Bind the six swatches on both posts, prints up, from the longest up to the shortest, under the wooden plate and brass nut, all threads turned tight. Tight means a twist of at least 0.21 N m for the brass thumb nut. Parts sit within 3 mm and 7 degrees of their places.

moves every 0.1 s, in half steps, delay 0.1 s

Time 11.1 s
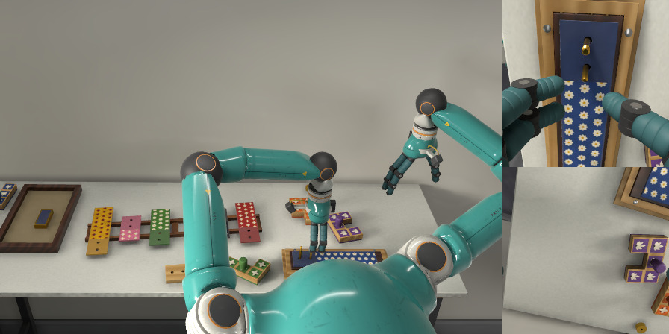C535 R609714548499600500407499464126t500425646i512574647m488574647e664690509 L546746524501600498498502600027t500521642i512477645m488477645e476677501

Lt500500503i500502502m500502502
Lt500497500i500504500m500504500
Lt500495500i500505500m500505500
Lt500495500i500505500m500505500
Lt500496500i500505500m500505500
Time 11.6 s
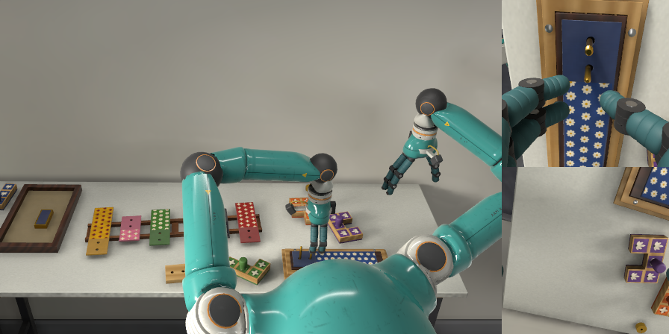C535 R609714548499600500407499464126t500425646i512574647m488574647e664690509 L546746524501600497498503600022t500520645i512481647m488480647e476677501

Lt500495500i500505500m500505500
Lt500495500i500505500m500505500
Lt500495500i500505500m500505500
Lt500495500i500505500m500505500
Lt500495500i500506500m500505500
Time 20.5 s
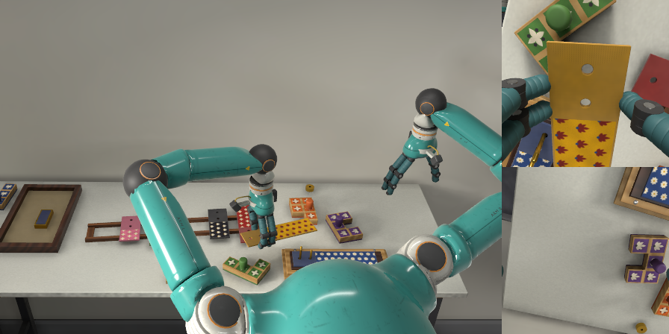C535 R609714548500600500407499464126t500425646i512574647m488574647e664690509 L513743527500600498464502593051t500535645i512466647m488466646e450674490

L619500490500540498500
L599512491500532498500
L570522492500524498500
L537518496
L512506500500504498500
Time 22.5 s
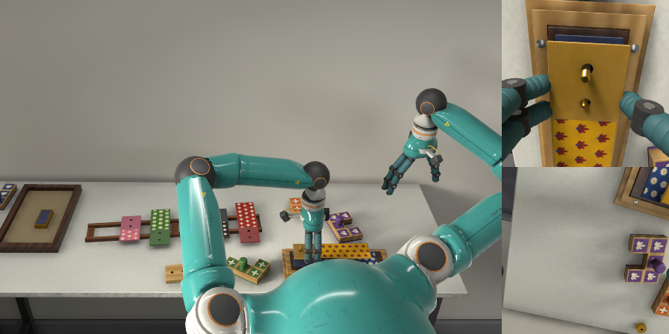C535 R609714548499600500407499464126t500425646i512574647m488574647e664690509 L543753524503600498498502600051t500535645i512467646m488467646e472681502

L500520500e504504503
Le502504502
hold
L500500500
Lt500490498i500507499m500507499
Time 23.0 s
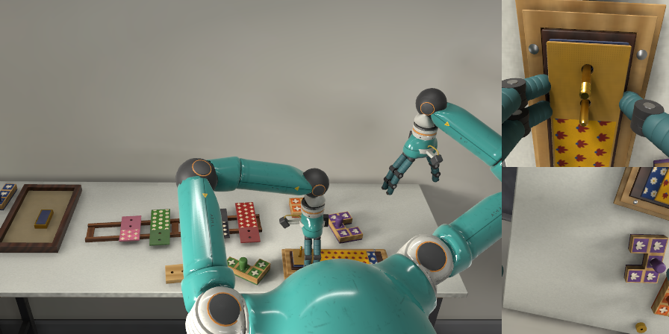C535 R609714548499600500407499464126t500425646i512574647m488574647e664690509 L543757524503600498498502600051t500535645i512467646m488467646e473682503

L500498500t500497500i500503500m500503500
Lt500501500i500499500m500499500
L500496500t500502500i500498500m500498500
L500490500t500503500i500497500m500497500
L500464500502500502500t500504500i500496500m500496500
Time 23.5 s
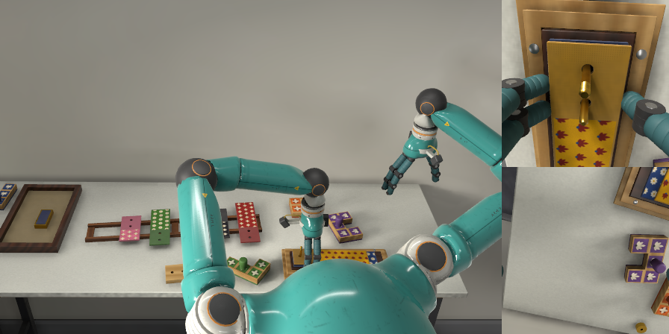C535 R609714548499600500407499464126t500425646i512574647m488574647e664690509 L543757524503600498498502600055t500537646i512465647m488465647e473682503

L498438502503496505500t500507500i500493500m500493500
L482436511501472504500t500505500
L462450525501446504500
L447472532502428502500e473470478
L442492536500420502500e471478479
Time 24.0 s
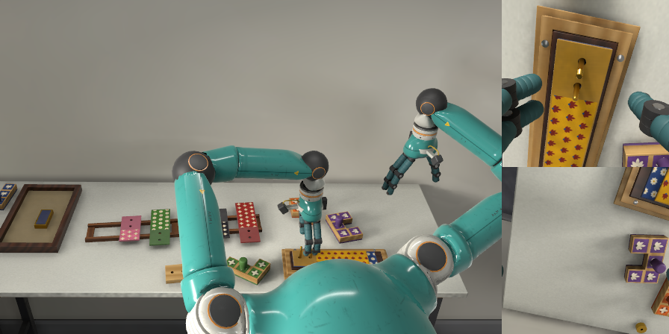C535 R609714548499600500407499464126t500425646i512574647m488574647e664690509 L539744527500600500477500597068t500543646i512458647m488458647e471674499

L440500537500416500500
L440500537500416500500
L438500537500416502500
L438504537500416502500
L433510542500416500500
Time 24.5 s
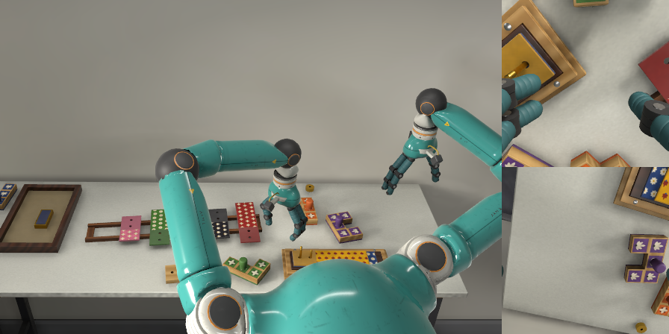C535 R609714548499600500407499464126t500425646i512574647m488574647e664690509 L523743536500600500416500554068t500543646i512458647m488458647e463671494

L426518545500420498500
L429524542499434496500
L440526535499452496500
L466518521500474498500
L489506506
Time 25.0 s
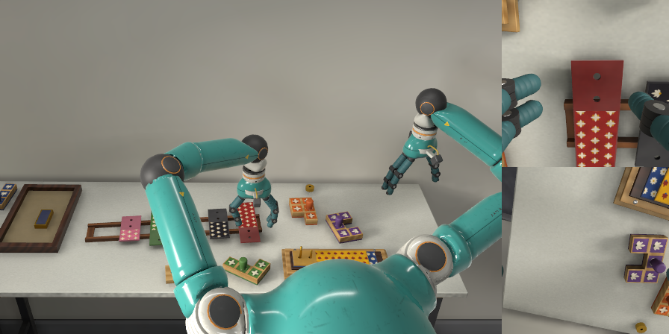C535 R609714548499600500407499464126t500425646i512574647m488574647e664690509 L505748547503600500400503491068t500543646i512458647m488458647e455674493

hold
hold
L499520504
L499542508
L499548508e508516513
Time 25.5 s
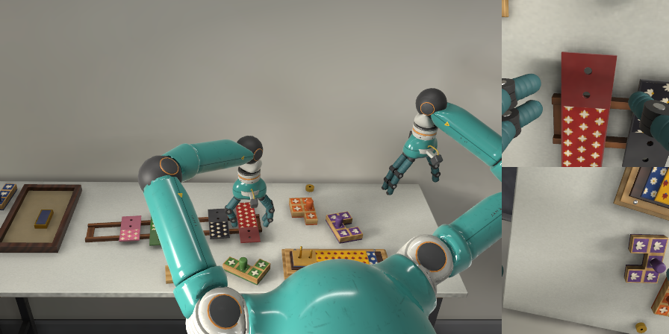C535 R609714548499600500407499464126t500425646i512574647m488574647e664690509 L503750549503600500401503487068t500543646i512458647m488458647e454675493

L499540506500502500500
L500532502
L500526500
L500514500
hold
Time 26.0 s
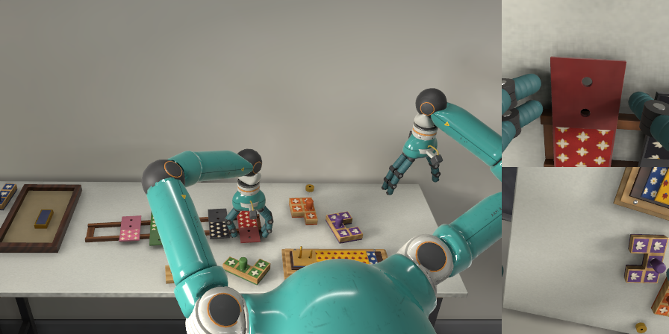C535 R609714548499600500407499464126t500425646i512574647m488574647e664690509 L503760550503600500401503488068t500543646i512458647m488458647e455679496

hold
hold
hold
L500502500
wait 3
Lt500495500i500505500m500505500
hold
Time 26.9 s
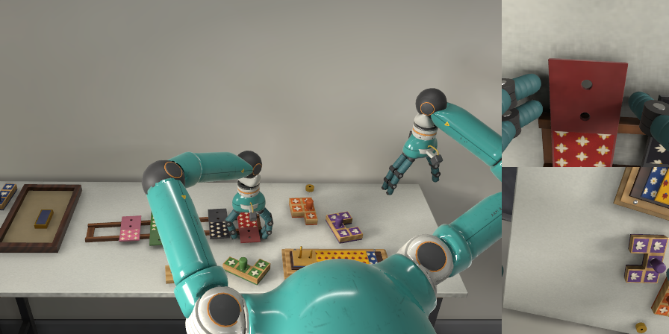C535 R609714548499600500407499464126t500425646i512574647m488574647e664690509 L503761550503600500401503488068t500543646i512458647m488458647e455679496

Lt500495500i500505500m500505500
Lt500495500i500505500m500505500
Lt500495500i500505500m500505500
Lt500495500i500505500m500505500
Lt500499500i500505500m500505500
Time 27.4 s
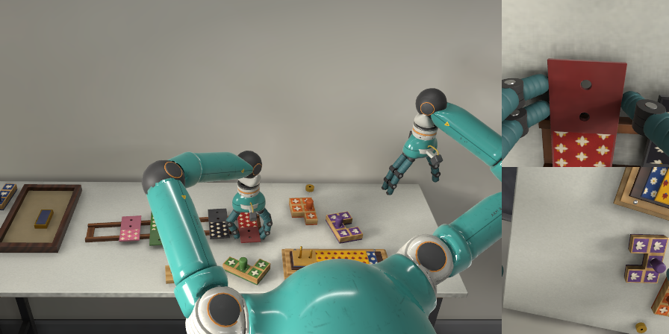C535 R609714548499600500407499464126t500425646i512574647m488574647e664690509 L503761550503600500401503488054t500536646i512465647m488465647e455679496

Lt500497499i500502499m500502499
Lt500491498i500505499m500505499
Lt500486497i500508498m500508498
L500498500
L500496500t500487498i500510499m500510499
L500488500
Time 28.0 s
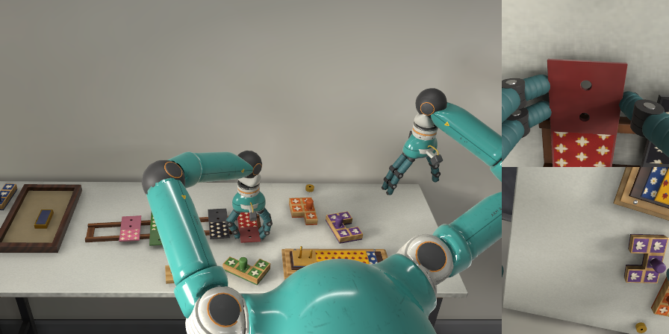C535 R609714548499600500407499464126t500425646i512574647m488574647e664690509 L503761550503600500401503488051t500534645i512466646m488466646e455679496

L500478500
L500470500m500510498
L500464500
L500470500
hold
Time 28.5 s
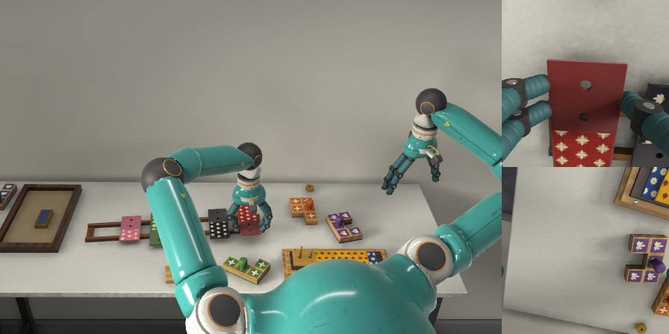C535 R609714548499600500407499464126t500425646i512574647m488574647e664690509 L503754550503600500401503488051t500534645i512466647m488466647e455676494

hold
hold
L507466497500508502500
L513436492500518502500
L529444480500536500500
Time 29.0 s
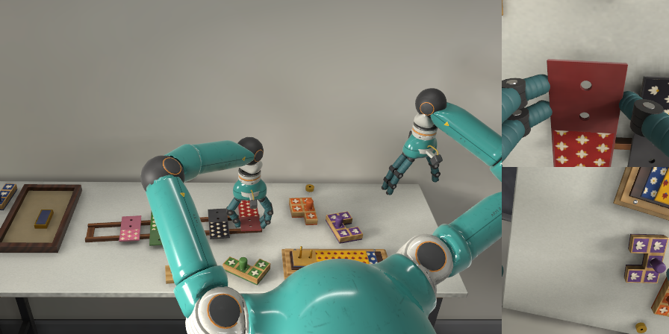C535 R609714548499600500407499464126t500425646i512574647m488574647e664690509 L504748549502600500400502492051t500534645i512466647m488466647e456675494

L541474470500554500500
L548492465500564500500
L548498465500564500500
L548500465500564500500
L548500467500564500500
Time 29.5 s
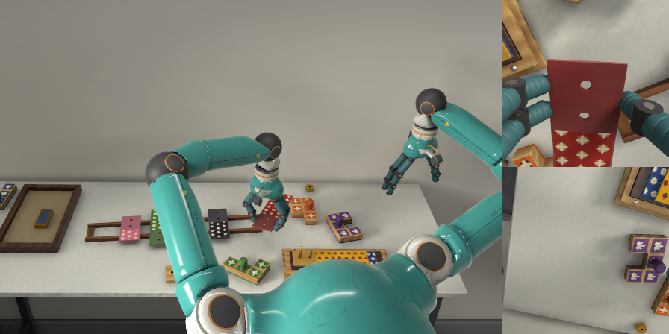C535 R609714548499600500407499464126t500425646i512574647m488574647e664690509 L515743541502600499410502543051t500534645i512466647m488466647e458672493

L548500467500564500500
L550500465500564498500e521498507
L550500465498562498500
L548498465498562498500
L548500465498564500500
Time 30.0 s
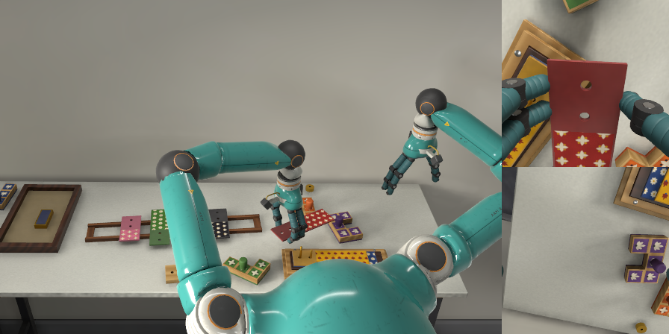C535 R609714548499600500407499464126t500425646i512574647m488574647e664690509 L528743532501600498450502587051t500534645i512466647m488466647e464673496

L548502467500562498500
L541512472500554498500
L532520478498542498500
L516514488498524500500
L505504497500508500500
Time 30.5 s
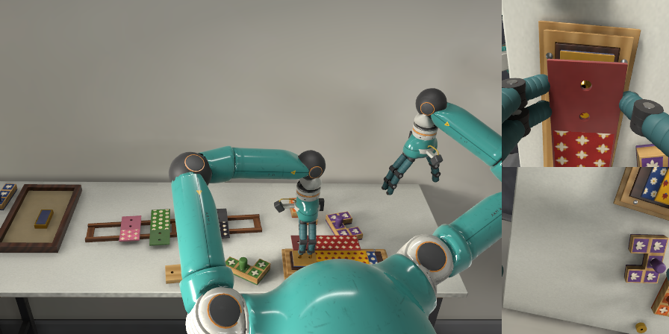C535 R609714548499600500407499464126t500425646i512574647m488574647e664690509 L539745524500600496497504600051t500534645i512466647m488466647e470676499

hold
L500500500
hold
L504502501501500496500
L506504501501500492500
L504504501
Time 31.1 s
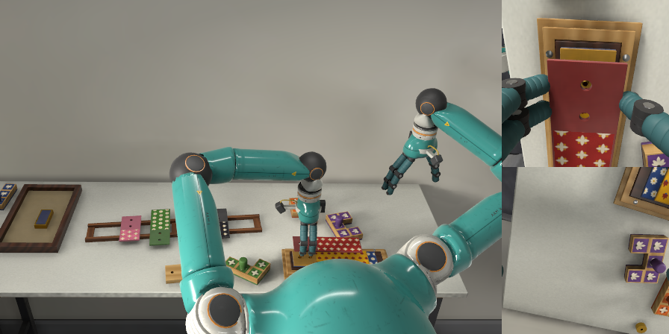C535 R609714548499600500407499464126t500425646i512574647m488574647e664690509 L540746524502600497498503600051t500534645i512466647m488466647e470677500

L502506500
L502514498
L500522498
L500526500
L500528500
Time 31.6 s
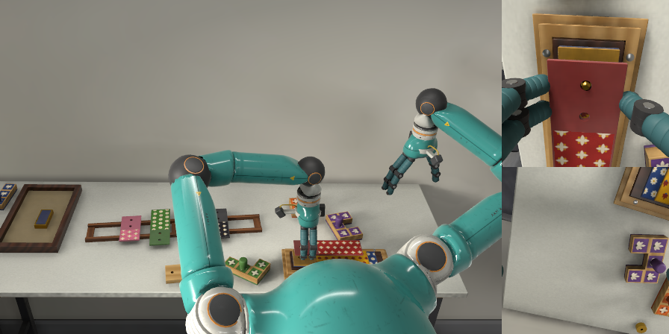C535 R609714548499600500407499464126t500425646i512574647m488574647e664690509 L540750524503600497498503600051t500534645i512466647m488466647e469678500

L500534500
L500538500
L500526500
hold
hold
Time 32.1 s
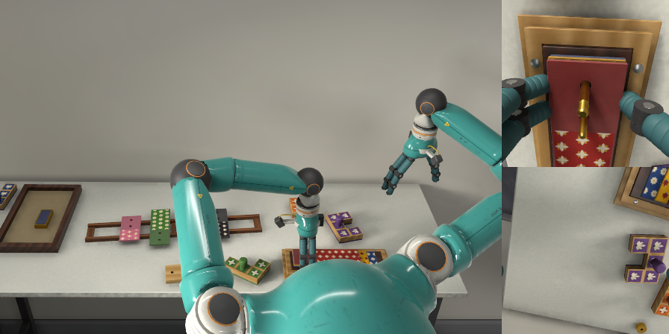C535 R609714548499600500407499464126t500425646i512574647m488574647e664690509 L540757524503600497498503600051t500534645i512466647m488466647e470682502

Lt500490498i500507499m500507499
L500500500t500497500i500502500m500502500
L500498500t500501500i500499500m500499500
L500490500t500502500i500498500m500498500
L500462500502500502500t500503500i500497500m500497500
L494434501503496505500t500504500i500496500m500496500e501454480
L460434508503480505500t500507500i500493500m500493500
L421452514503462505500
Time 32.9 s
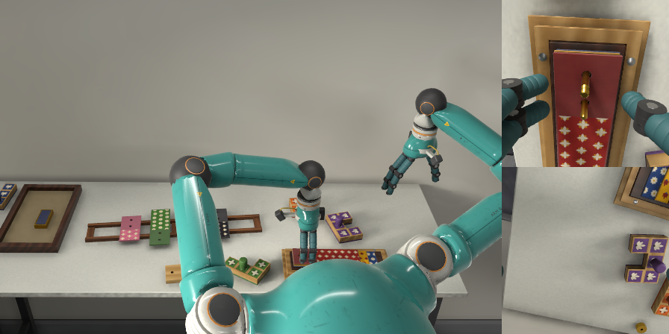C535 R609714548499600500407499464126t500425646i512574647m488574647e664690509 L540749524502600499497502600058t500538646i512463647m488463647e470677500

L390476520502448502500
L378494520500442502500i500499500
L375502522498440502500
L375500522500440502500
L375500522500438502500
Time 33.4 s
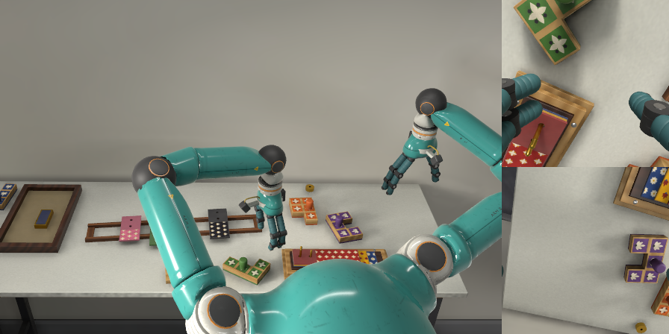C535 R609714548499600500407499464126t500425646i512574647m488574647e664690509 L512743529500600500452500588069t500544646i512458647m488458647e449673489

L375500522500438500500e437502448
L373500523500440500500e445502449
L373500521500440502500
L375502522500440502500
L377502522500440502500
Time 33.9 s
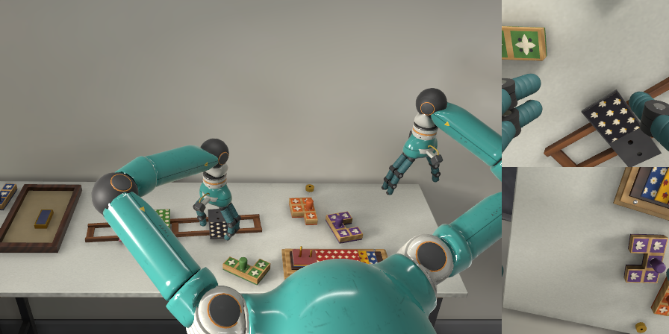C535 R609714548499600500407499464126t500425646i512574647m488574647e664690509 L477743534501600500412501547069t500544646i512458647m488457647e433675475

L379508522500442500500
L386516519500444500500
L400522517500452498500
L421526514500462498500e489514492
L456518508500480498500
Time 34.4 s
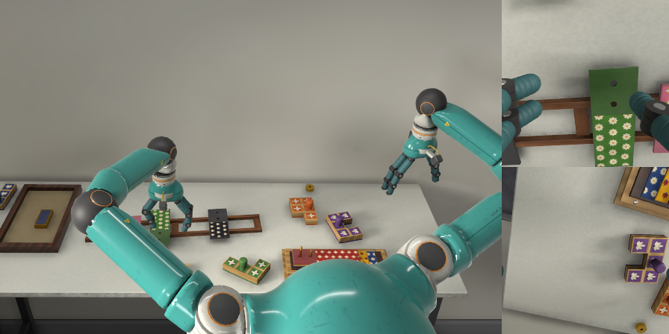C535 R609714548499600500407499464126t500425646i512574647m488574647e664690509 L446746539502600500400502497069t500544646i512458647m488457647e424680468

L488504502500494500500
hold
hold
L501522504
L501542506
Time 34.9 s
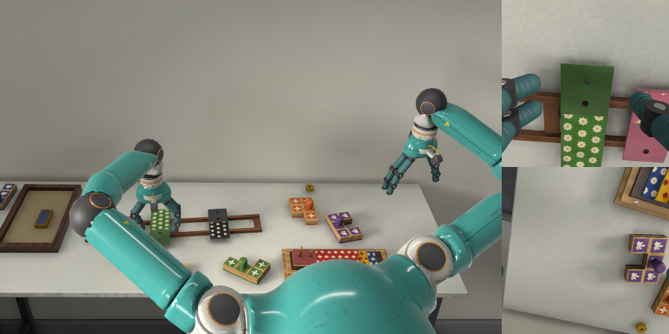C535 R609714548499600500407499464126t500425646i512574647m488574647e664690509 L440748540503600500401503487069t500544646i512458647m488457647e424681468

L499548506
L499542506
L500534502
L502526500
hold
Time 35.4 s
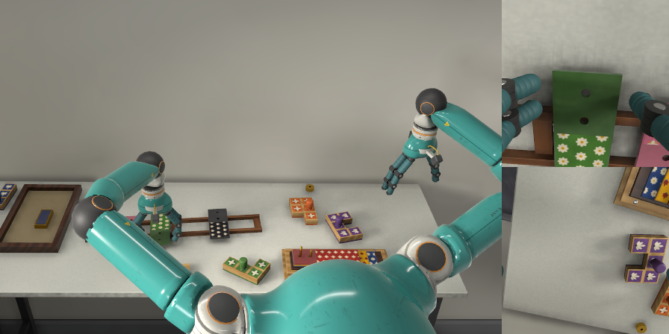C535 R609714548499600500407499464126t500425646i512574647m488574647e664690509 L440759542503600500401503487069t500544646i512458647m488457647e423685470

L500504500
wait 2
Lt500496500i500504500m500504500
Lt500495500i500505500m500505500
Lt500495500i500505500
Lt500495500i500505500m500505500
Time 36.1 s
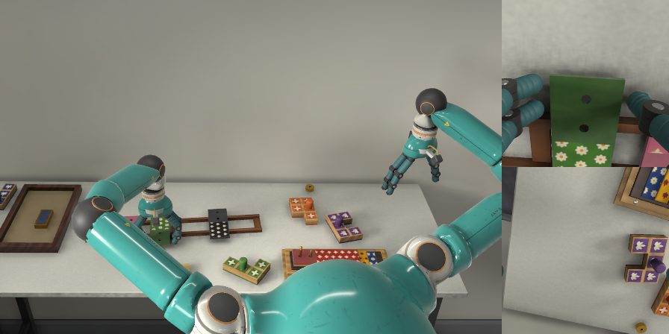C535 R609714548499600500407499464126t500425646i512574647m488574647e664690509 L440761542502600500401502487064t500541646i512460647m488460647e423686471

Lt500495500i500505500m500505500
Lt500495500i500505500m500505500
Lt500495500i500505500m500505500
Lt500499500i500501500m500501500
Lt500494499i500504499m500504499
Lt500489497i500507498m500507498
Lt500486497i500510498m500510498
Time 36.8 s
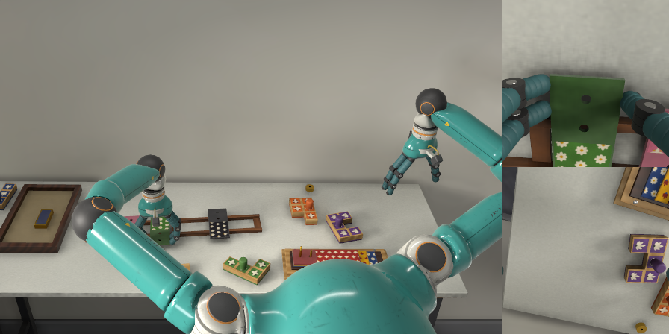C535 R609714548499600500407499464126t500425646i512574647m488574647e664690509 L440761542503600500401503487053t500536646i512466647m488466647e423686471

L500498500t500487497
L500494500i500510498m500510498
L500484500
L500474500
L500466500
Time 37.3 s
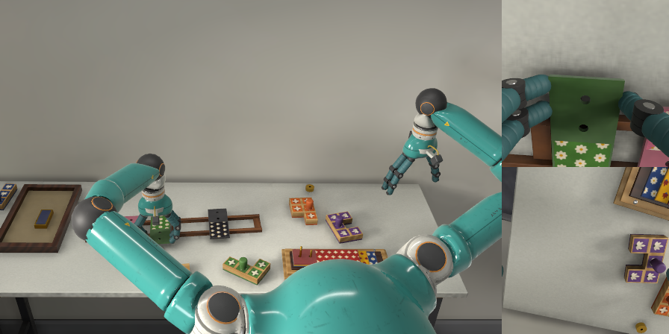C535 R609714548499600500407499464126t500425646i512574647m488574647e664690509 L440759542503600500401503487051t500534645i512466646m488466646e423686470

L500466500
L500478500
hold
hold
hold
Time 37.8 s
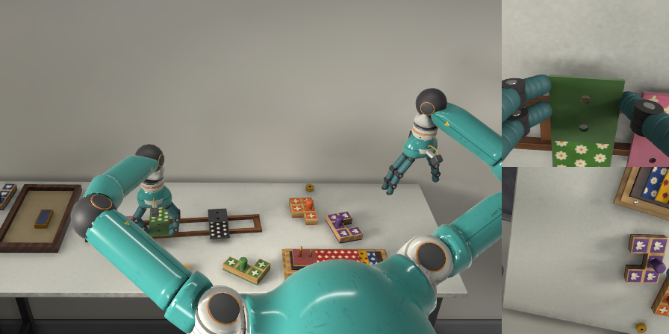C535 R609714548499600500407499464126t500425646i512574647m488574647e664690509 L440753542503600500401503487051t500534645i512466646m488466646e424683469

L514466498500508500500
L535436495500518500500
L575446487500538500500e516468500
L609478478500554502500e521474511
L625494475500562502500e525482522
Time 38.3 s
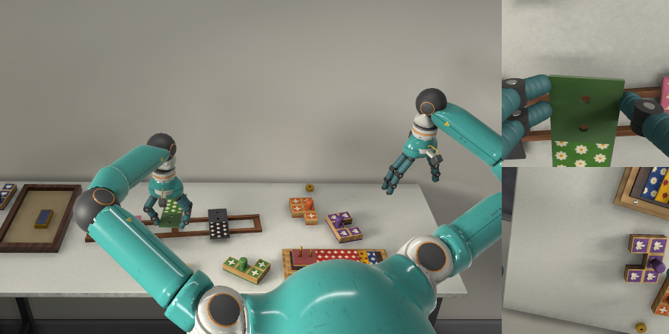C535 R609714548499600500407499464126t500425646i512574647m488574647e664690509 L452743540502600500400502508051t500534645i512466646m488466646e426679469

L627498475500564500500e530486529
L629500475500564498500e537486536
L629500475500564498500e544486541
L629500475500564500500
L627500475498564500500
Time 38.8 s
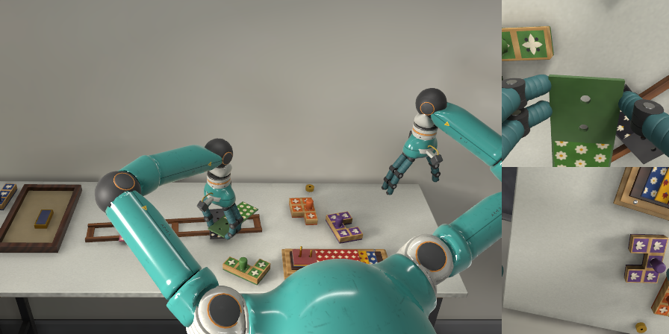C535 R609714548500600500407499464126t500425646i512574647m488574647e664690509 L487743533501600499422501563051t500534645i512466646m488466646e435675478

L627500475498564498500
L627500475498564498500
L627500475500564498500
L625500476500562498500e586498543
L606510480498552498500
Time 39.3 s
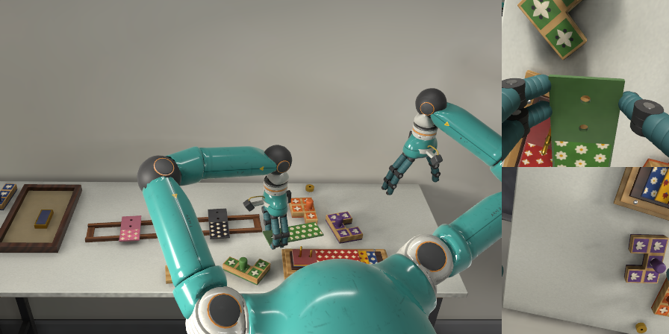C535 R609714548500600500407499464126t500425646i512574647m488574647e664690509 L522743527500600498473502596051t500534645i512466646m488466646e454674492

L581518484498540498500
L542514490500522498500
L513504496
hold
hold
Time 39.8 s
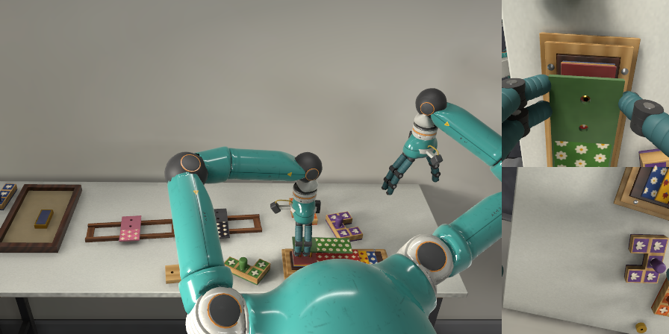C535 R609714548500600500407499464126t500425646i512574647m488574647e664690509 L536746524500600498497502600051t500534645i512466646m488466646e468675499

L504502503501500496500
L508504503501500492500
L506504501
L502506500
L500512500
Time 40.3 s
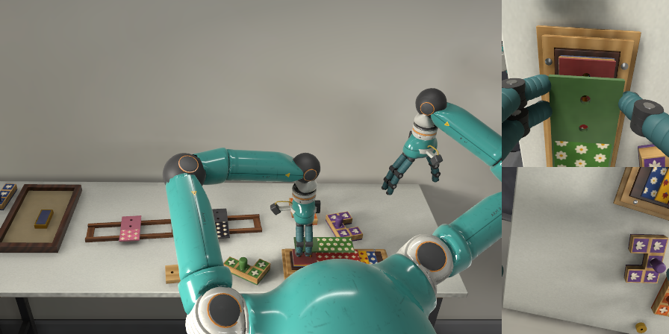C535 R609714548499600500407499464126t500425646i512574647m488574647e664690509 L537746524503600498497502600051t500534645i512466646m488466646e467676499

L500520500
L500524500
L500526500
L500530500
L500534500
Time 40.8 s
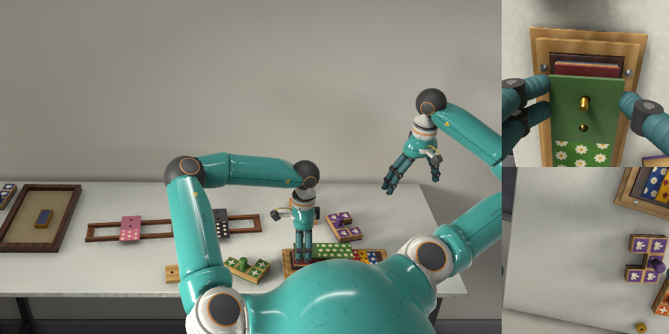C535 R609714548499600500407499464126t500425646i512574647m488574647e664690509 L537752524503600498497502600051t500534645i512466646m488466646e467679500

L500524500
hold
hold
L500500500t500490498i500507499m500507499
L500498500t500497500i500502500m500502500
Lt500501500i500499500m500499500
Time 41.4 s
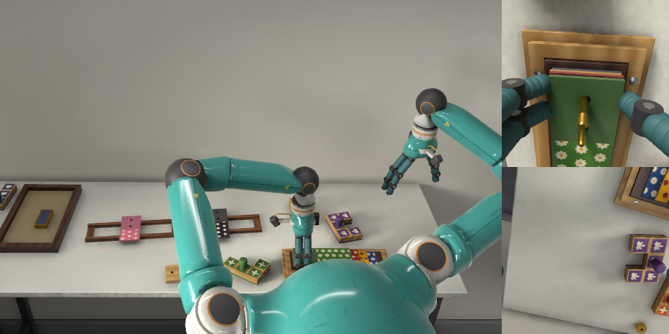C535 R609714548499600500407499464126t500425646i512574647m488574647e664690509 L537756524503600498497502600051t500534645i512466646m488466646e467681501

L500492500t500502500i500498500m500498500
L498462502502500502500t500503500i500497500m500497500
L493434507503506505500t500504500i500496500m500496500
L466438527503528505500t500507500i500493500m500494500
L433460553502550502500i500495500e460500486
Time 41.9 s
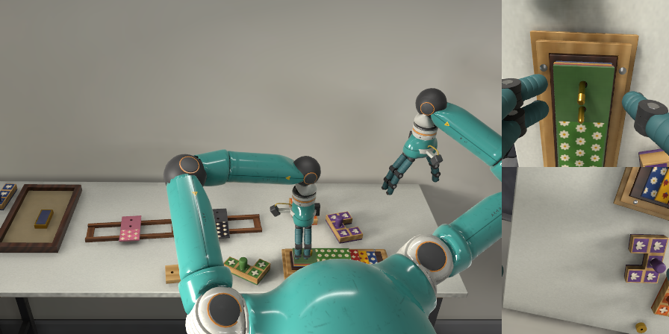C535 R609714548499600500407499464126t500425646i512574647m488574647e664690509 L536746525501600500502500600060t500539646i512462646m488462647e467677499

L411482569500564500500m500496500
L403496576502570500500
L401502578502572500500i500499500
L401502576500574500500
L401500576500574500500
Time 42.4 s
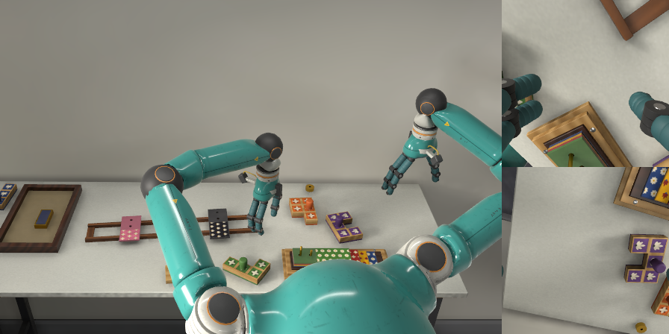C535 R609714548499600500407499464126t500425646i512574647m488574647e664690509 L511743544500600500559500581069t500544645i512458646m488458647e454683497

L403502578502574500500
L406510575502572500500e491522503
L411518569502568500500
L424522559502558502500
L440526548502546502500
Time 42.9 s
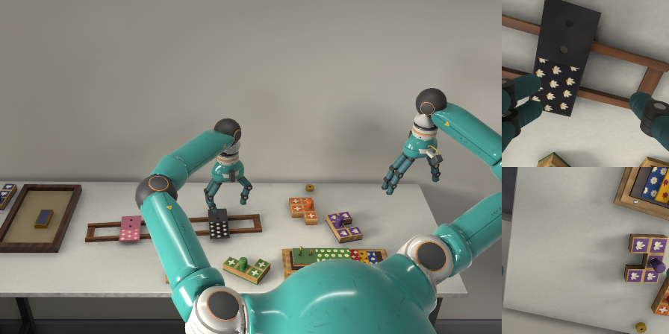C535 R609714548499600500407499464126t500425646i512574647m488574647e664689509 L485745564500600499596500529069t500544645i512458646m488458647e450691498

L468516527502528502500
L491506509
hold
hold
hold
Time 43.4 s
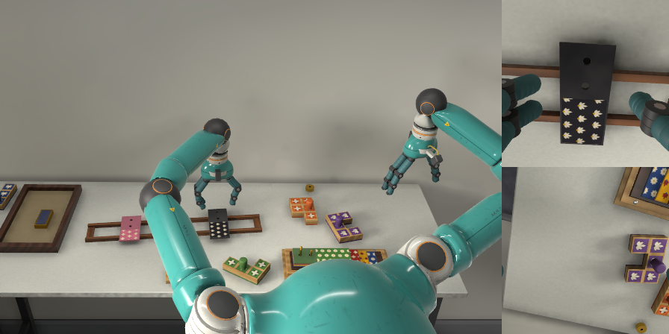C535 R609714548499600500407499464126t500425646i512574647m488574647e664690509 L479748569499600500599501513069t500544645i512458646m488458647e452695500

hold
L502518484
L503538470
L501546466
L502544472
L502538484
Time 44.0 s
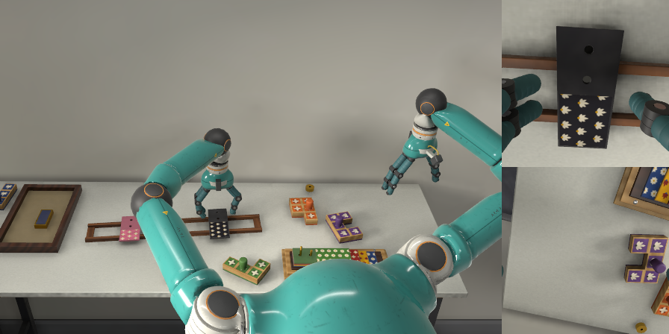C535 R609714548499600500407499464126t500425646i512574647m488574647e664690509 L480755564499600500599501513069t500544645i512458646m488458647e447697497

L501530494
L500516500
hold
hold
hold
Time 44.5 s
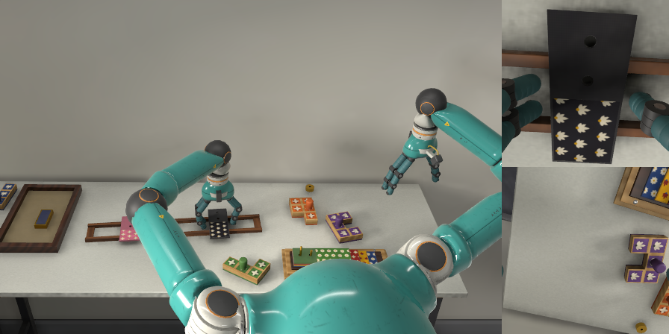C535 R609714548499600500407499464126t500425646i512574647m488574647e664690509 L480761562499600500599501513069t500544645i512458646m488458647e444699496

Lt500495500i500505500m500505500
hold
Lt500495500i500505500m500505500
Lt500495500i500505500m500505500
Lt500495500i500505500m500505500
Lt500495500i500505500m500505500
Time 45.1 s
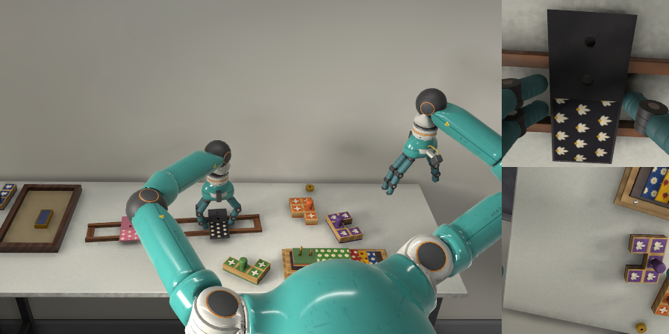C535 R609714548499600500407499464126t500425646i512574647m488574647e664690509 L480761562499600500599501513056t500537646i512464646m488464647e444699496

Lt500499500i500505500m500505500
Lt500497500i500501500m500502500
Lt500492498i500504499m500504499
Lt500487498i500507499m500507499
L500498500t500487497i500509498m500509498
L500496500t500487497i500510498m500510498
L500488500
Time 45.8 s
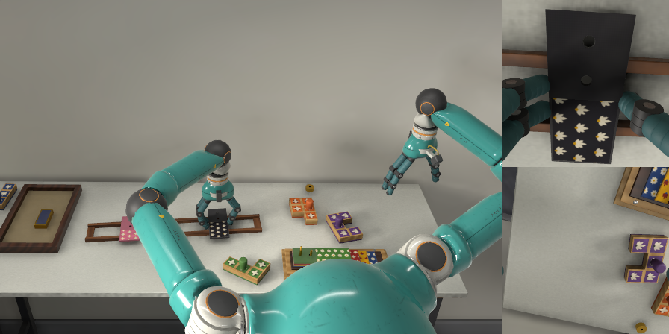C535 R609714548499600500407499464126t500425646i512574647m488574647e664690509 L480761562499600500599501513051t500534645i512466646m488466647e445699496

L500478500
L500470500
L500464500
L500472500
L500486500
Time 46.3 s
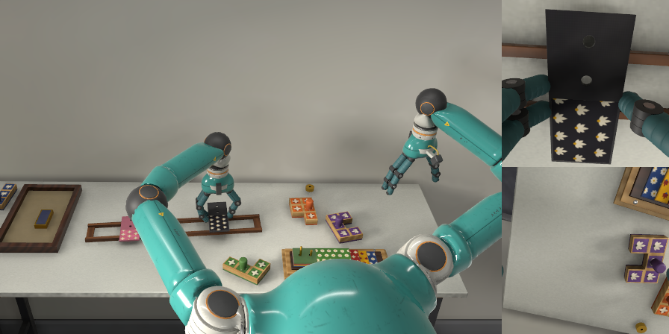C535 R609714548499600500407499464126t500425646i512574647m488574647e664690509 L480754562499600500599501513051t500534645i512466646m488466646e445696496

hold
hold
hold
L513466494500494500500
L528438486500484500500
L560446467500464500500
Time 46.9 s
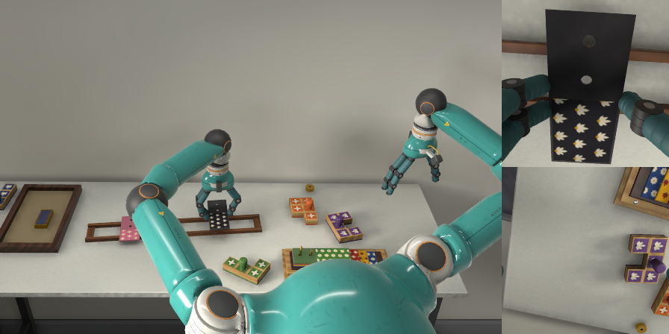C535 R609714548500600500407499464126t500425646i512574647m488574647e664690509 L481750561499600500599501514051t500534645i512466646m488466646e445694496

L591476449500444500500e518464499
L606492441500434500500
L606498439498432500500
L606500439498432500500
L606500441498430500500
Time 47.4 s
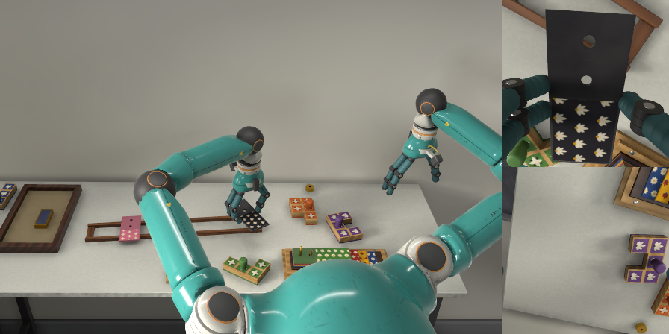C535 R609714548499600500407499464126t500425646i512574647m488574647e664690509 L504743548499600500580501559051t500534645i512466646m488466646e451686496

L608498440500430500500
L608500440500432500500
L606500439498432500500e570468509
L602502443498432500500e576466505
L588510451500442500500
